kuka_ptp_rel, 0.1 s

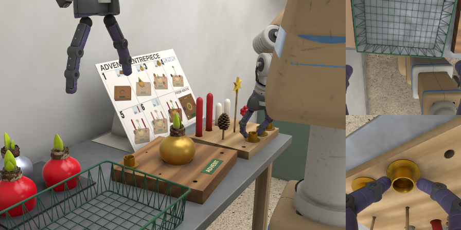R joints 72 67 -122 118 -44 -43 79, 261 -422 52, 21 -16 -97, 61 79 0, 32, tips 0 -24 146, 0 25 146. L joints 125 19 -114 106 -69 28 -95, 372 171 337, 0 0 -100, 0 -100 0, 126, tips 0 75 146, 0 -74 147. Torso joints 619. Base. Camera -11 650 464, 44 -84 -31, -89 -46 0

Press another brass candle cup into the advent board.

R: GRIP(22.9)
R: SET_thumb({thumb_x 0.0, thumb_y 1.9, thumb_z 0.0})
R: SET_index({index_x 0.0, index_y -1.7, index_z 0.0})
